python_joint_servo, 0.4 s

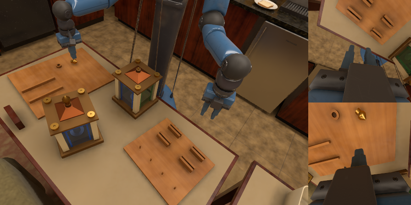R joints 17 -5 97 0 -93 102, 392 -310 129, 0 0 -100, -88 48 0, 0. L joints 21 16 88 0 -104 -21, 502 379 220, 0 0 -100, 1 -100 0, 28. Torso joints 836. Base. Camera 992 280 765, -62 -14 -77, -37 92 13
right.servo_j([0.290, -0.082, 1.696, -0.004, -1.617, 1.784])
right.gripper.move(0.000)
left.servo_j([0.370, 0.278, 1.540, 0.002, -1.816, -0.361])
left.gripper.move(0.028)
torso.move(0.836)
base.move(0.000, 0.000, 0.000)

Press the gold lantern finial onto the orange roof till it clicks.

right.servo_j([0.337, -0.087, 1.685, 0.046, -1.608, 1.441])
right.gripper.move(0.015)
